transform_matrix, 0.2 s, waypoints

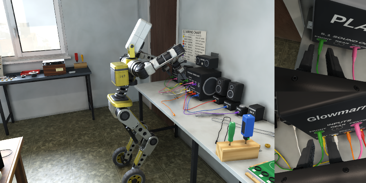R 528 -23 166, 57 0 -82, -1 -100 0, 26. L 629 433 76, 57 -1 -82, -1 -100 0, 26. Base. Camera -500 -1647 698, 31 89 -33, 94 -34 -4
right matrix: 0.819 -0.011 0.574 0.528 -0.011 -1.000 -0.003 -0.023 0.574 -0.004 -0.819 0.166; gripper: 0.026
left matrix: 0.819 -0.014 0.574 0.629 -0.012 -1.000 -0.007 0.433 0.574 -0.001 -0.819 0.076; gripper: 0.026
base: 0.000 0.000 0.000

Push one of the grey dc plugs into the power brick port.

right matrix: 0.819 -0.012 0.573 0.508 -0.012 -1.000 -0.004 -0.022 0.573 -0.004 -0.819 0.193
left matrix: 0.819 -0.015 0.573 0.610 -0.013 -1.000 -0.008 0.433 0.573 0.000 -0.820 0.103
